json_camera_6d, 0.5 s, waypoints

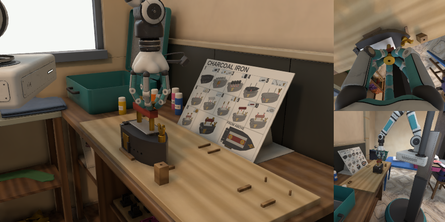R -45 -23 898, 1 96 28, -72 20 -66, 25, tips 0 -21 146, 20 -5 147, 12 16 147, -12 17 146, -20 -7 147. Base. Camera 428, -1 -96 -29
{"arm": {"position": [-0.045, -0.023, 0.898], "rotation": [0.692, 0.195, -0.695, -0.722, 0.199, -0.663], "gripper": 0.025, "thumb": [0.000, -0.021, 0.146], "index": [0.020, -0.005, 0.147], "middle": [0.012, 0.016, 0.147], "ring": [-0.012, 0.017, 0.146], "little": [-0.020, -0.007, 0.147]}, "base": [0.000, 0.000, 0.000]}

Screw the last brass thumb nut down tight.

{"arm": {"position": [-0.046, -0.023, 0.898], "rotation": [0.987, -0.051, 0.153, 0.161, 0.272, -0.949], "gripper": 0.036, "thumb": [0.000, -0.026, 0.146], "index": [0.025, -0.008, 0.147], "middle": [0.016, 0.021, 0.146], "ring": [-0.015, 0.021, 0.146], "little": [-0.025, -0.009, 0.146]}, "base": [0.000, 0.000, 0.000]}
